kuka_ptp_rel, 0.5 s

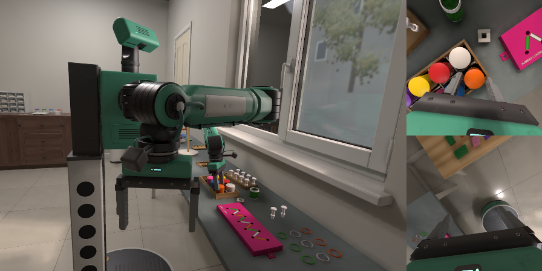R joints 93 34 87 118 87 90 136, 79 -682 263, 1 -1 -100, -95 32 -1, 110. L joints 79 6 -108 101 65 -67 58, 462 -110 56, 15 -14 -98, -70 -71 0, 58. Torso joints 651. Base. Camera 21 -1050 494, 34 92 -19, 94 -33 6

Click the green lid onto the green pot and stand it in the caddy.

R: PTP_REL {A1 0.03, A2 -0.08, A3 -0.09, A4 0.16, A5 -0.02, A6 0.03, A7 -0.09}
L: PTP_REL {A1 5.22, A2 7.01, A3 3.61, A4 5.92, A5 7.26, A6 -2.17, A7 -9.15}
L: GRIP(61.9)
